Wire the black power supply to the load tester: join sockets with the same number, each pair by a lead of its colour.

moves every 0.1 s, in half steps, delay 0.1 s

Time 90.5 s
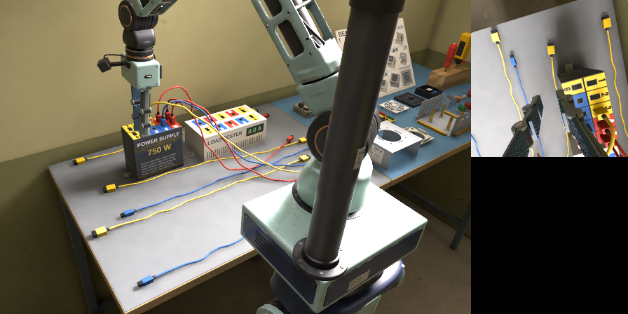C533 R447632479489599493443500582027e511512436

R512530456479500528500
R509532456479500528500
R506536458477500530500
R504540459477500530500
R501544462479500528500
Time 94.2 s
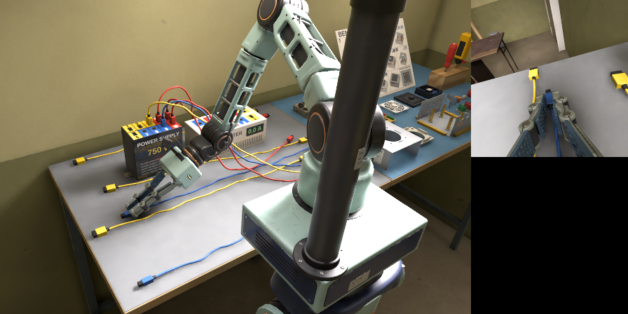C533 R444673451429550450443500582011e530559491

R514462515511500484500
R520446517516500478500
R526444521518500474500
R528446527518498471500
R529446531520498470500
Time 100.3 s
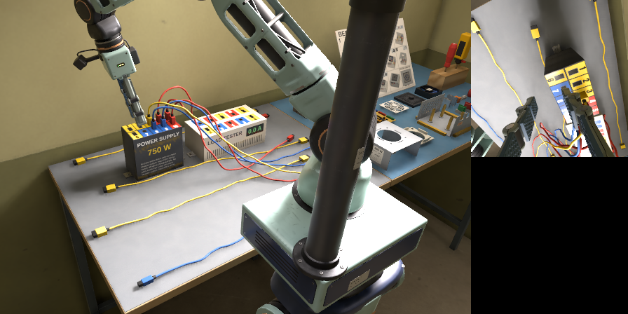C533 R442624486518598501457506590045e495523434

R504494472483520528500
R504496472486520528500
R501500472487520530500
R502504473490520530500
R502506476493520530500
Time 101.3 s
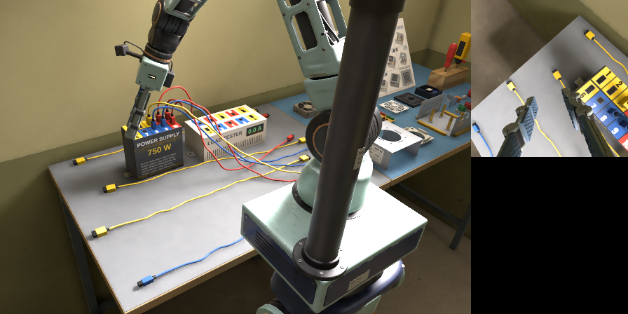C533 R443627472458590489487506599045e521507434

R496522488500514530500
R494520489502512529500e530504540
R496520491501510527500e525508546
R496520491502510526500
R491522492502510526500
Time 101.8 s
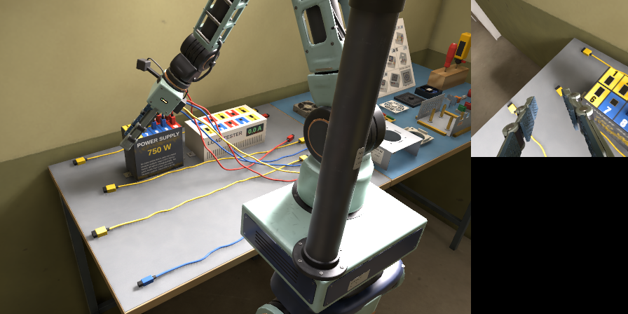C533 R442632469436577496497503600045e527507442

R488528494502510529500
R486534495503510533500
R480550503504510532500
R470568507505508526500
R461582512503506518500
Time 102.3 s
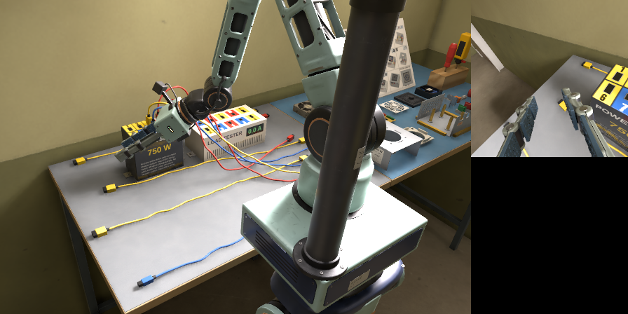C533 R438641468418557504506501600045e518517454

R458584514
R464578515
R471568515
R481550512
R489536508
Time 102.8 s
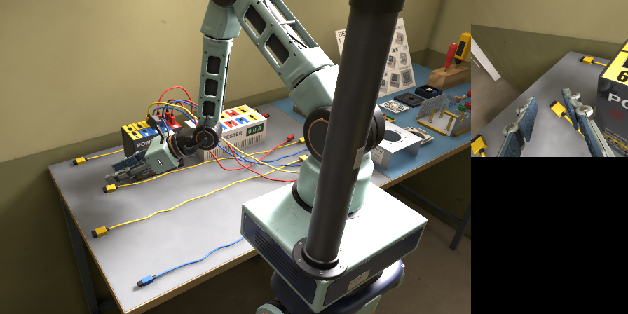C533 R429662472414550507508500600045e502540467

R495522504
hold
hold
hold
R497510502500500500496
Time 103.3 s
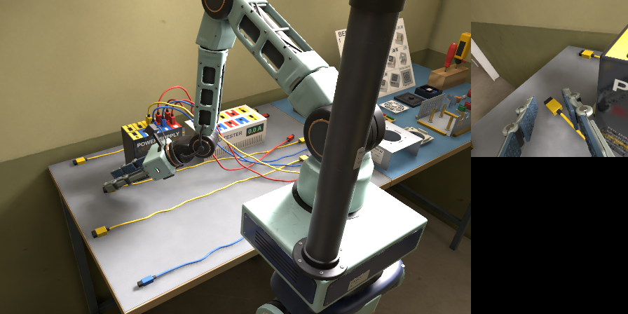C533 R427667473414550507508500600045e500545469

R494520505
R495524504500498500500
R498522501
R500518500
R500514500
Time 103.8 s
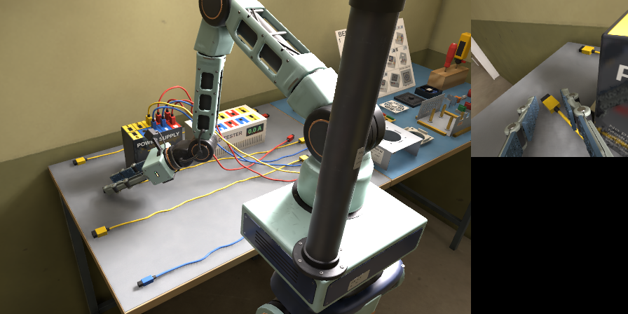C533 R426672473414550506507500600041e499550470

R500508500
hold
hold
R500506500499500498490
R500506500499500498490
R500506500499500498490
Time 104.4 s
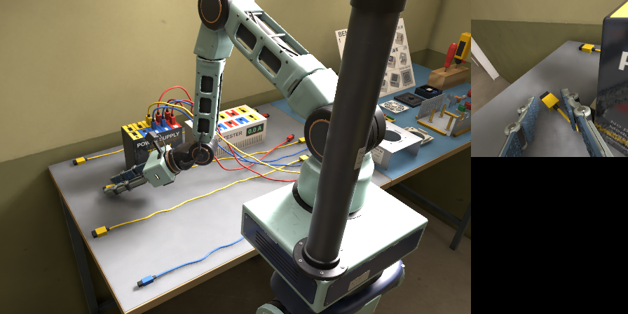C533 R426673473413550506507500600041e498551471

R500506497499500498463
hold
hold
hold
hold
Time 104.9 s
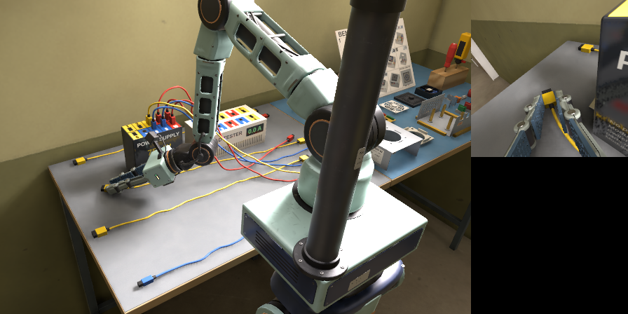C533 R426673474413549507508500600021e498552471

hold
hold
R509482498
R519458498
R531430501
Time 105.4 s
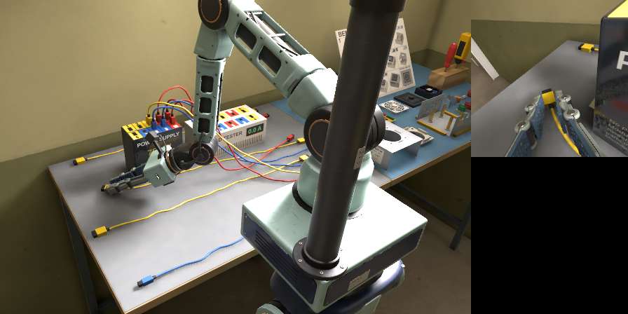C533 R427670474414550507508500600020e500547470

R542416503
R550408507
R554408509500498500500
R552410513504498495500
R548412514506496488500
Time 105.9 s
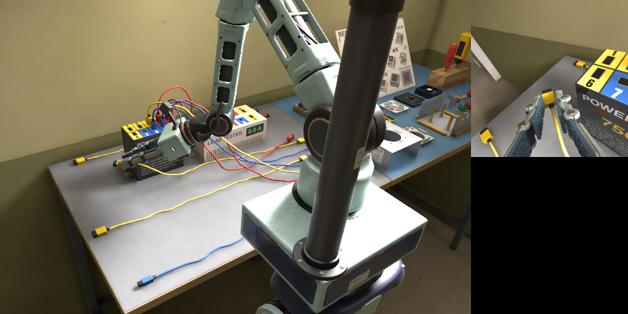C533 R440647475414551507508500600020e516523461

R538420514507492480500
R531432514510488470500
R522444516512488466500
R516452518513490465500
R510458520513490468500
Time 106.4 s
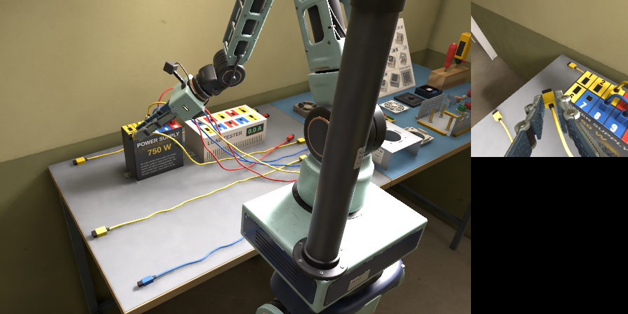C533 R449629478428569505498491600020e532505439

R506462521513490468500e503482445
R503468518513490468500e484490449
R499472516513490468500
R497478520512490466500
R496484521513490465500
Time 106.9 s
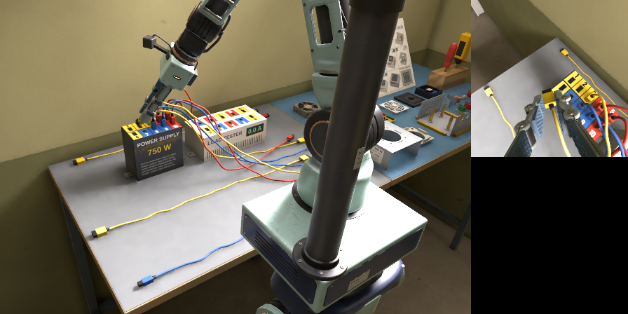C533 R450620482449586508485483597020e531502429

R493490520513490465500
R489496518513490465500
R486500521513490465500
R482504523515490466500
R480508520513490468500
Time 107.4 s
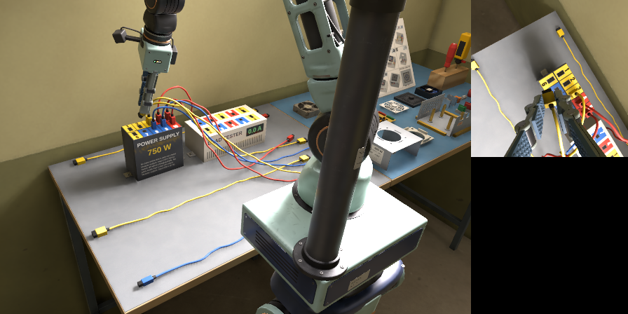C533 R447617489481597515468479592020e515507426

R477512520513490468500
R477516520512490466500
R477520520512488466500
R478522517513488468500
R478524517513488468500
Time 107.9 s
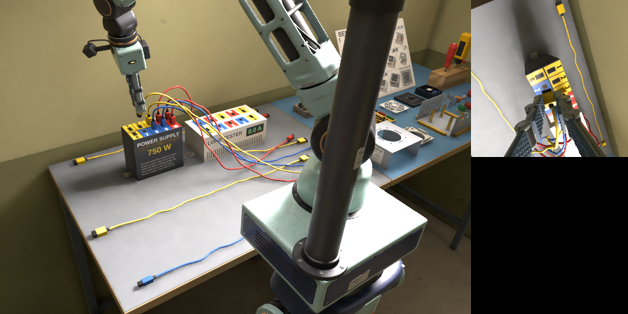C533 R441621495510596525452482586020e495520426

R479528518515490466500
R482532519513490468500
R488532517511492474500
R495528514506494485500
R500518507504496495500
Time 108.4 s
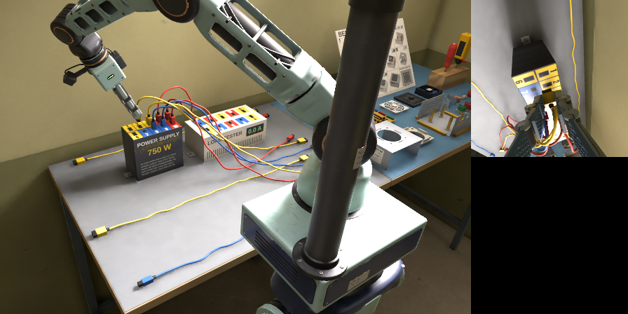C533 R437628499533587537441489580020e480536427

hold
R501500502
hold
hold
hold
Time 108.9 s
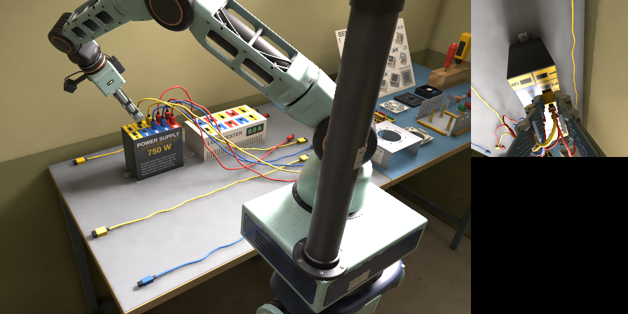C533 R437630500534586538440488579020e480537427

R499506498
R500512500500500497500
R502512499
R500510500
R500510500
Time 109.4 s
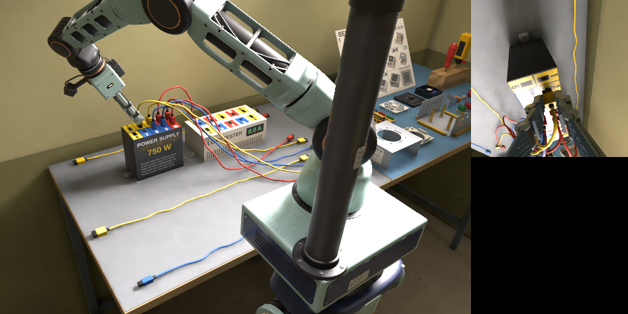C533 R437632500535586538440489579020e479538427

R500514500
R500518500
R500522500498500501500
R500528500497500502500
R500532500
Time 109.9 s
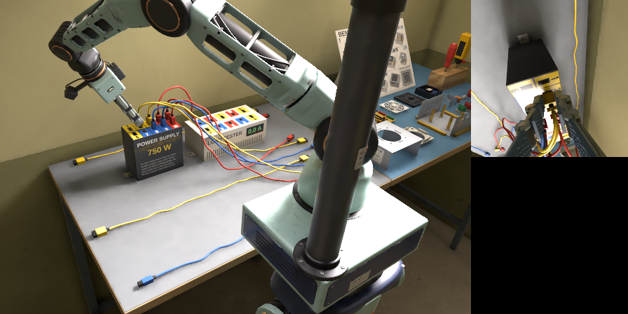C533 R437634500534586539440488579020e478539427

R500528500
R500524500
R500514500
R499502498499500498500
R499498498
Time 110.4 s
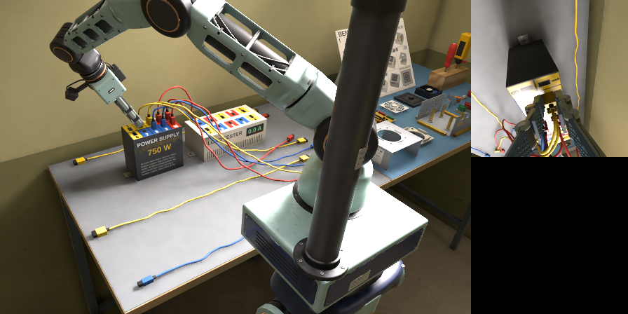C533 R437635500535586538440489579020e478540427

R500496497
hold
hold
R499496498500500500510
R499498498500500500507
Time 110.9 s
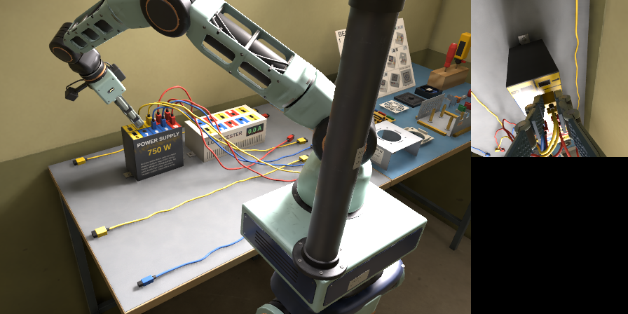C533 R437635500535586538440489579021e478539427

R495494494
R492490489
R485480484
R482474476498500501503
R482472463493498508500
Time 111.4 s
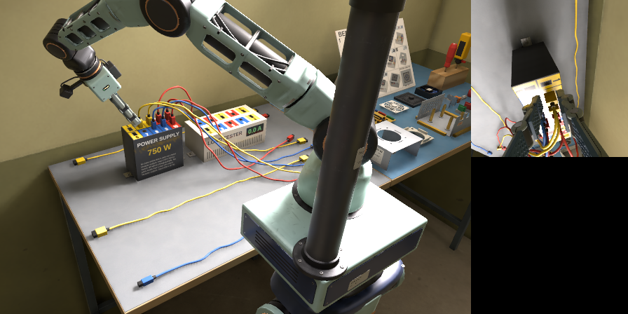C533 R434631497534586538440489579027e479539425

R487474452485498514500
R496482448480496520500
R505494451475496524500
R511502449474496525500
R514504449474496525500
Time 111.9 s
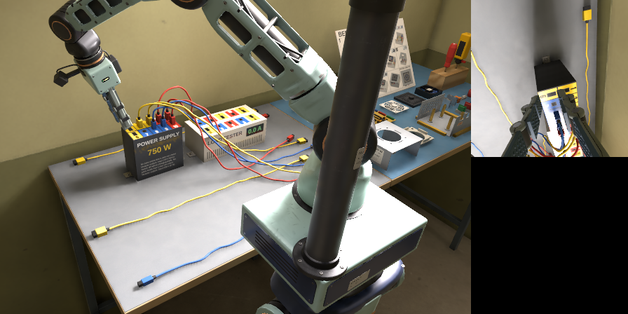C533 R433627485518595524439491579030e487527424

R518508444474494525500
R521512442472494526500
R523516440472496526500
R524520439472496523500
R526522435472494523500
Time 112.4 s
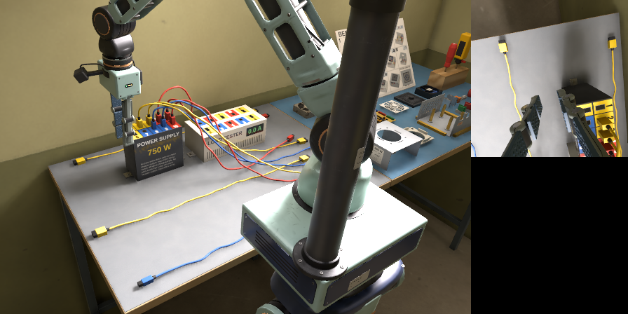C533 R438631469494600501437495577030e503514428

R528524434472494526500
R529526435472496526500
R531528434474496525500
R529528435472494523500
R531530434471494525500
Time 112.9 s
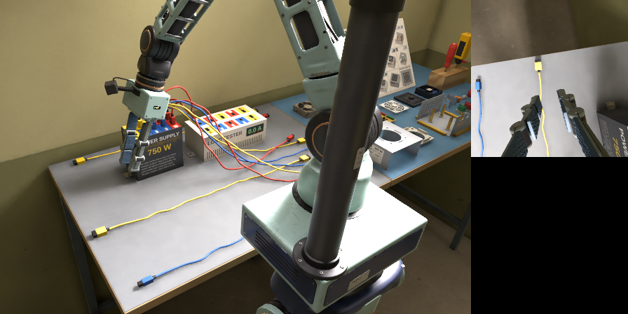C533 R446638451471593477434498575030e516509434

R530532437472494526500
R530532437474494525500
R529530438474494525500
R527530439472494526500
R525530441472494526500
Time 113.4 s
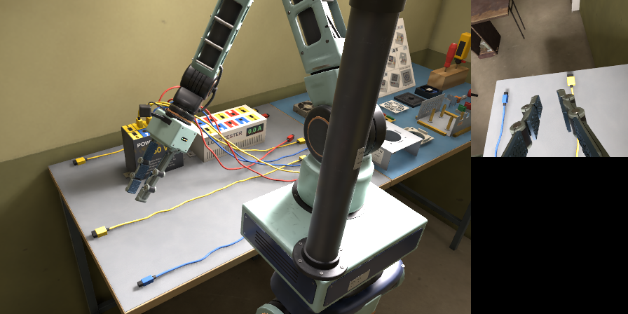C533 R454647432451573452430500572030e525517457

R524532439472494526500
R528536431475496524500
R530540424478496521500
R530542420488496514500
R528542421
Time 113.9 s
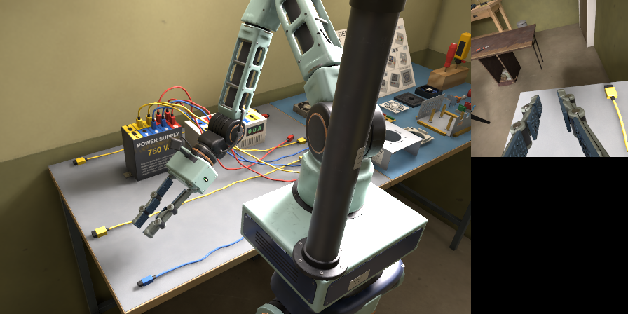C533 R460656415440551438428500569030e528537479

R524540432
R519538448
R511534469
R505528484
R501516494500500500500
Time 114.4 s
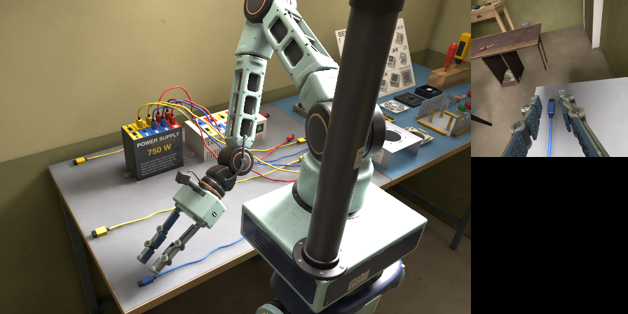C533 R465666400440550437428500569030e522555487

hold
hold
hold
R500510497500498500497
R502520496
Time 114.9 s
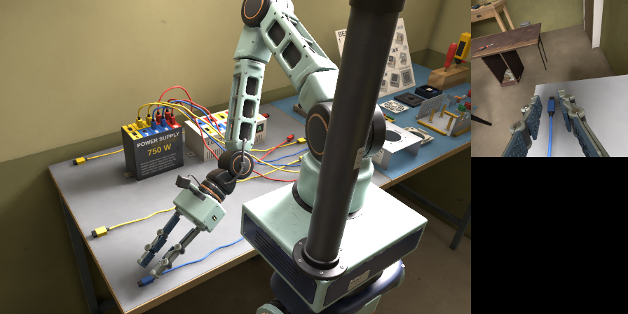C533 R465668400441550437427500569030e521558488

R500524497
R500522500
R500520500
R500514500
R500508500
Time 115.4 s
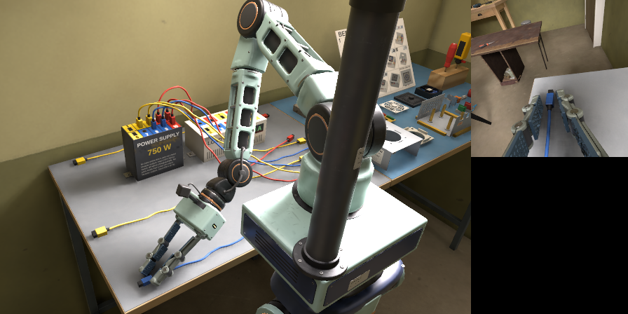C533 R465673399441550437427500568027e519564489

hold
R498506501502500499473
hold
hold
hold
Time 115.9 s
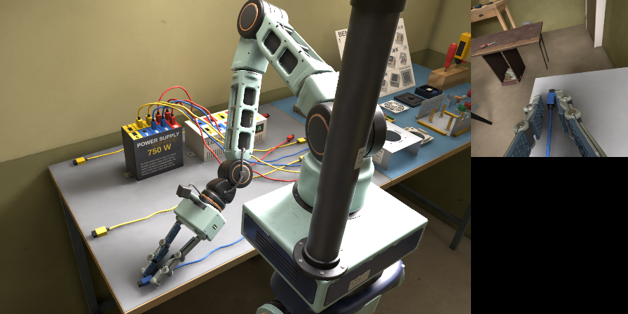C533 R466673399441550436427500568013e519564489

R496504505
hold
hold
hold
R498484517
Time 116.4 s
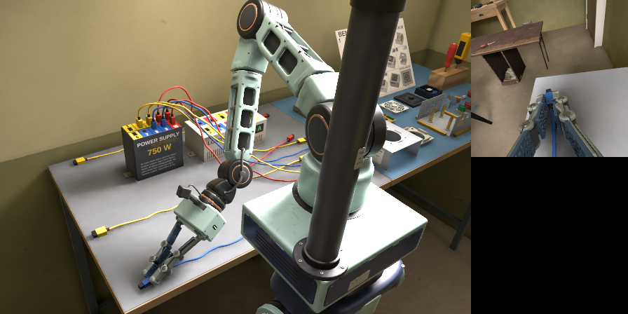C533 R466673399441550436427500568011e519564489

R497464532
R498446547502500496500
R497438562507500492500
R494438572514502485500
R491442574520504477500
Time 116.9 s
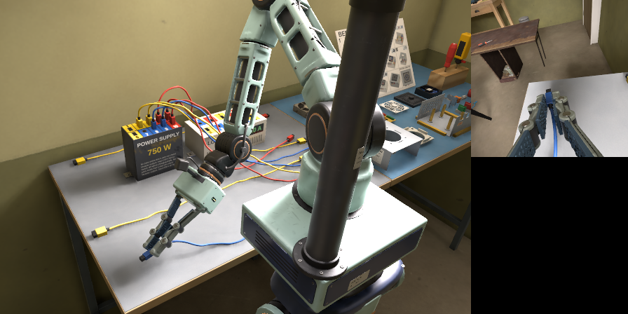C533 R465661411443555439427500569011e526547485

R487446572522504473500
R484450572522504473500
R484452575522504473500
R484452578524504472500
R480452580524504472500
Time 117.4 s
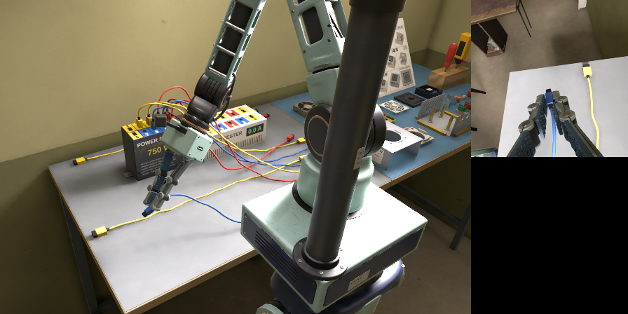C533 R461646434460581457430504571011e526511449

R476454581524504472500
R474458582524504472500
R475464579524504472500
R475468579522506473500
R472470579524506472500
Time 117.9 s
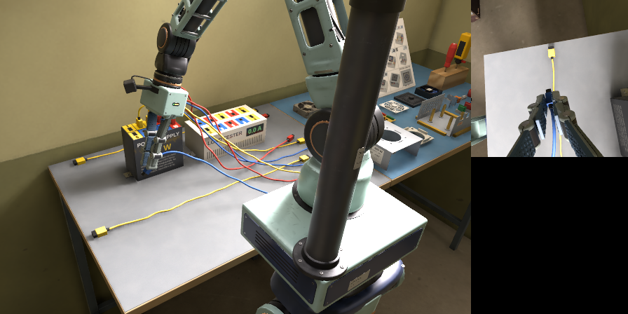C533 R456635453480595475433505574011e522507436

R472474576524504472500
R471478572525504474500
R472482569525504474500
R472486566524504472500
R471490562524504472500
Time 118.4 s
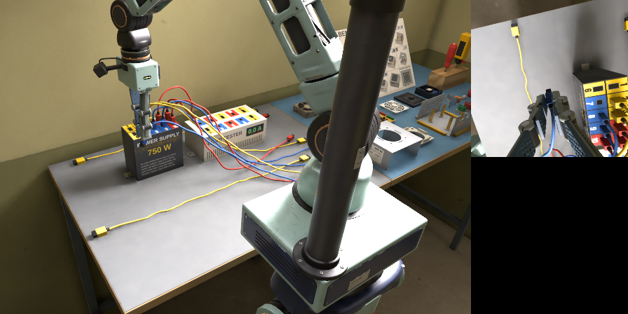C533 R449628474504600497438505578011e509512433

R473494558525502474500
R476498551525502474500
R479504546524504472500
R481508542524504472500
R485512539523502475500
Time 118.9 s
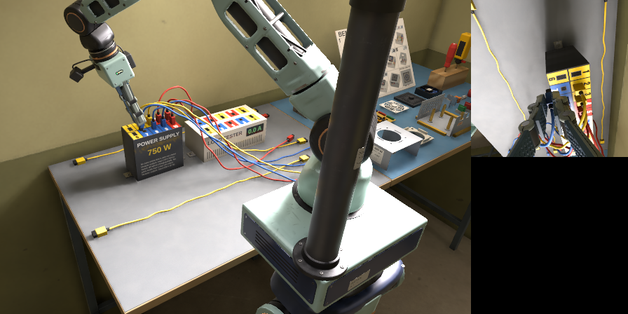C533 R442627489533592519442504582011e487530432

R493516530518502481500
R500518523510500490500
R502510513505500496500
hold
R500500500
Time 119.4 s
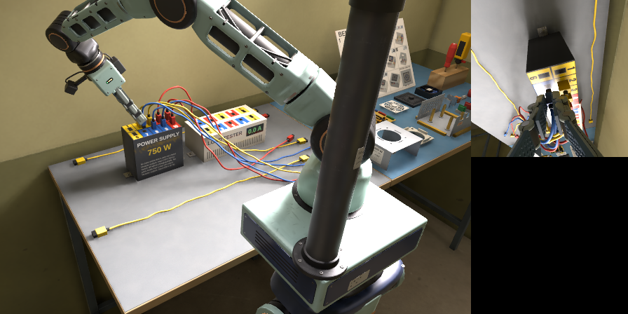C533 R441630495542586527443502582011e481538432

hold
hold
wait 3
R502506499
R502512499499500498500
R502514499
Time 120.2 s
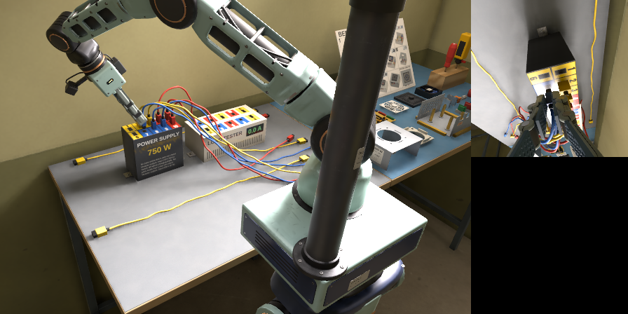C533 R441631494542586527443502582011e481538432

R500512500
R500512500
R500514500
R502518499
R502524499498500501500
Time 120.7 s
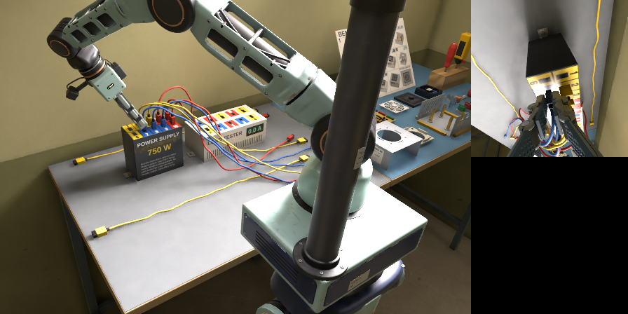C533 R441633495543586527443502582011e480539433

R502528499
R502534499497500502500
hold
hold
R502514499497500500500
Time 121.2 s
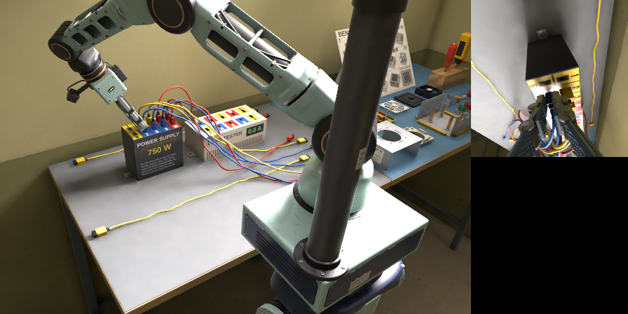C533 R441635495542586528443501582011e480540432

R502504499
R502500499499500498500
R502496499
hold
hold
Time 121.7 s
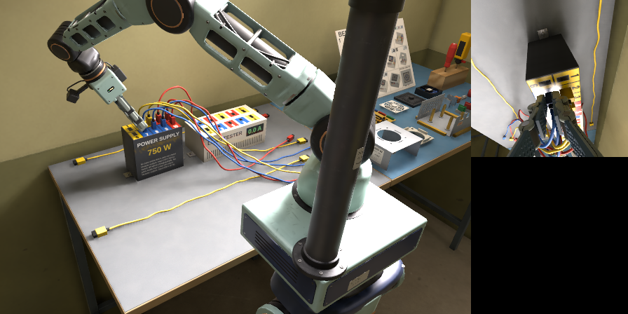C533 R441635495542586528443502582011e480540432

hold
hold
R502498499499500498510
R502498496499500498505
R495496494
R488490491
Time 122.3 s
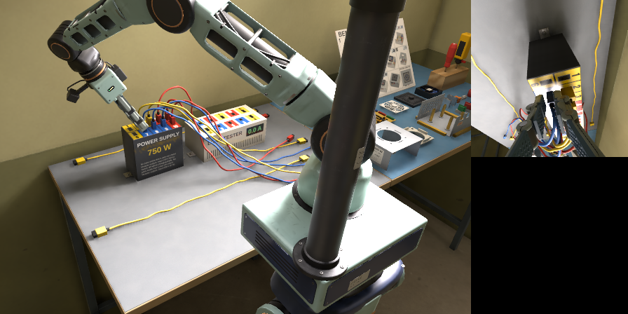C533 R441634494543586527443502582017e480540432

R482480486
R477474482500500503521
R483472480498502507500
R490474480493502510500
R493484490487502520500
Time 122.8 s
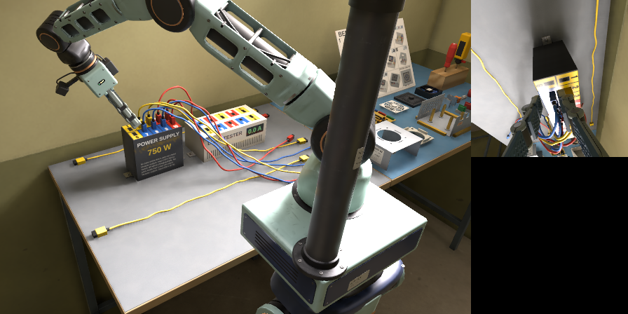C533 R437629490540588526443502582035e480539431

R489496506483504528500
R485504514481504532500
R478508514480504533500
R474510515480504533500
R470512517481502534500
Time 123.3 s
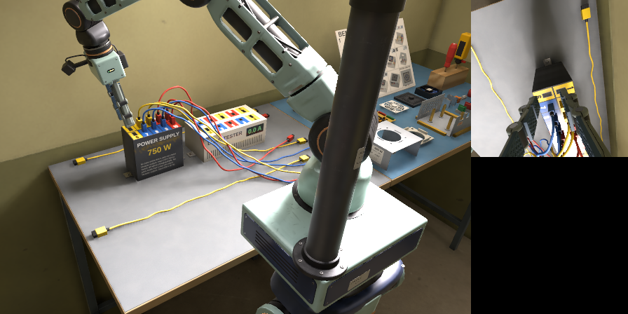C533 R432629492513599508446500584037e490530439

R466514518481502534500
R462516519480504533500
R457522520480504533500
R451526522481504534500
R450530523481504534500
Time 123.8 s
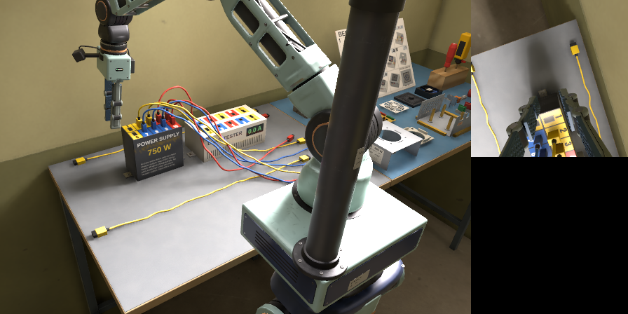C533 R421634497482598491449499586037e497532453

R448532521480504533500
R447536523480504533500
R447540523481504534500
R448546521481504534500
R450552520481504534500
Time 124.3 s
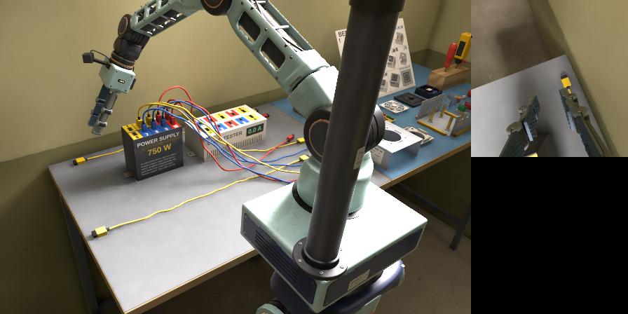C533 R408643503456586477452499588037e499543466

R453558518481504534500
R458564517483504533500
R468568514485504526500
R476568508490502517500
R485558504496502511500
